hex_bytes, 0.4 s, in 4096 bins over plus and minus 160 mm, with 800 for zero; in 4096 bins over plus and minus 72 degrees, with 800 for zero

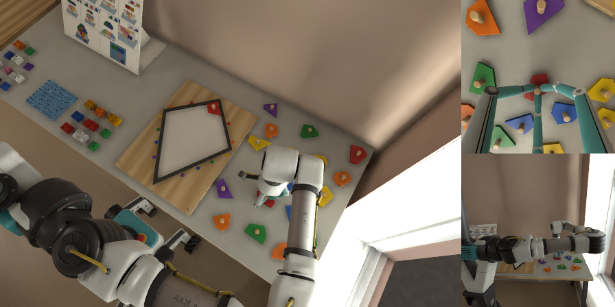R 103 918 249, 0 100 0, 63 0 77, 9, tips 0 -12 199, 9 5 199, -9 5 199. Base. Camera 941, -1 92 40, 100 1 0

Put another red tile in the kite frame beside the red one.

84F81863B803801853FFF800800800800800800800800800800800800
